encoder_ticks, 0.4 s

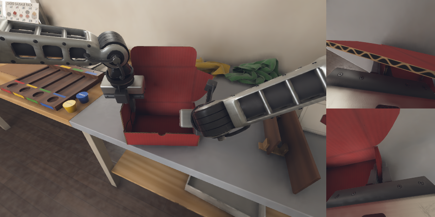R joints 108 25 -125 122 -139 71 -67, 478 -88 35, 72 -1 -69, 1 -100 2, 10. L joints 108 33 -111 100 -87 72 -113, 486 123 65, 21 -1 -98, 1 -100 1, 5. Torso joints 299. Base. Head 2 41. Camera 122 3 381, 76 3 -65, 4 -100 0
3277,2336,630,3437,462,2850,1285,10,3281,2419,787,3187,1053,2864,757,5,299,0,0,2048,2072,2514

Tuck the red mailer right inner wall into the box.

3256,2318,616,3417,463,2854,1283,24,3279,2416,785,3188,1051,2863,759,0,298,0,0,2048,2071,2514
